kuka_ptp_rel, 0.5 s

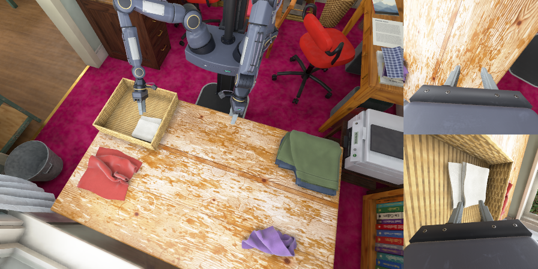R joints 49 50 26 102 2 -6 -153, 560 -342 853, 65 18 -74, 71 19 68, 37. L joints -35 39 -39 113 21 16 -86, 493 171 944, 33 -6 -94, -89 -35 -29, 49. Torso joints 566. Base. Camera 1000 219 1837, -38 -17 -91, -33 94 -4

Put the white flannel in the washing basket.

R: PTP_REL {A1 18.00, A2 15.05, A3 22.94, A4 -15.41, A5 -27.05, A6 26.09, A7 -4.67}
R: GRIP(33.8)
L: PTP_REL {A1 0.01, A2 0.04, A3 0.00, A4 -0.05, A5 0.04, A6 0.02, A7 -0.03}
